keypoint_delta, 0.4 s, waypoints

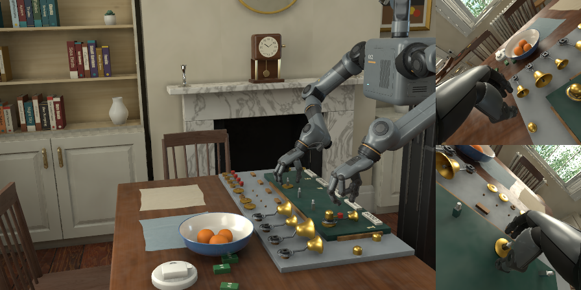R 274 587 1715, -2 100 0, -98 -2 -21, 58, tips 17 8 123, 27 82 124, 6 82 125, -13 40 66. L 354 470 1195, 0 100 0, 98 0 18, 29, tips 16 -24 123, 26 -70 124, 6 -70 124, -13 -40 66. Base. Camera 654, -1 24 97, 100 3 0

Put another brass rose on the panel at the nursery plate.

R454458500496500500505500502t500504500i500500500m500500500r500500501 L500500500496500499505500501t500500500i500500500m500500500r500500500 B500500500
